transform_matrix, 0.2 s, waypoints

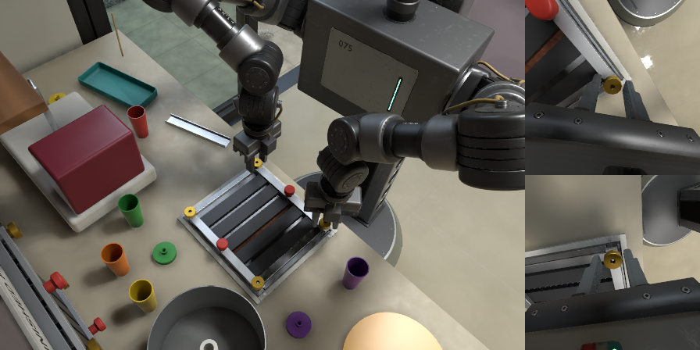R 364 -116 45, 0 0 -100, -100 8 0, 34. L 390 107 45, 0 0 -100, -56 83 0, 34. Base. Camera 855 281 886, -46 -35 -82, -64 77 3
right matrix: -0.075 -0.997 0.003 0.364 -0.997 0.075 0.001 -0.116 -0.001 -0.003 -1.000 0.045; gripper: 0.034
left matrix: -0.825 -0.565 0.001 0.390 -0.565 0.825 0.001 0.107 -0.002 0.000 -1.000 0.045; gripper: 0.034
base: 0.000 0.000 0.000

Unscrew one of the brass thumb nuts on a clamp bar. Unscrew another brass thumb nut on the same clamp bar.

right matrix: -0.549 -0.836 0.003 0.363 -0.836 0.549 0.000 -0.116 -0.001 -0.003 -1.000 0.045
left matrix: -0.996 -0.094 0.002 0.390 -0.094 0.996 0.001 0.107 -0.002 0.000 -1.000 0.045
